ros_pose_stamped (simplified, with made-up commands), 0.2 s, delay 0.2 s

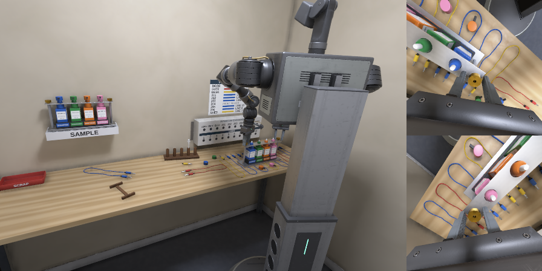R 617 -177 961, -1 0 -100, 21 98 0, 38. L 500 98 961, 0 0 -100, -71 70 0, 38. Base. Camera -844 520 1477, 94 -9 -33, -8 -100 5
right_pose: {position: {x: 0.6166, y: -0.1769, z: 0.9609}, orientation: {x: -0.106, y: -0.994, z: 0.000, w: 0.003}}
right_gripper: {position: 0.0377}
left_pose: {position: {x: 0.5001, y: 0.0983, z: 0.9615}, orientation: {x: -0.384, y: 0.923, z: 0.001, w: 0.002}}
left_gripper: {position: 0.0376}
base: {forward: 0.0000, left: 0.0000, turn_left: 0.000}

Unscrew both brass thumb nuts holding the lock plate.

right_pose: {position: {x: 0.6167, y: -0.1771, z: 0.9616}, orientation: {x: -0.106, y: -0.994, z: 0.000, w: 0.003}}
right_gripper: {position: 0.0000}
left_pose: {position: {x: 0.5002, y: 0.0977, z: 0.9612}, orientation: {x: -0.386, y: 0.923, z: 0.001, w: 0.002}}
left_gripper: {position: 0.0000}
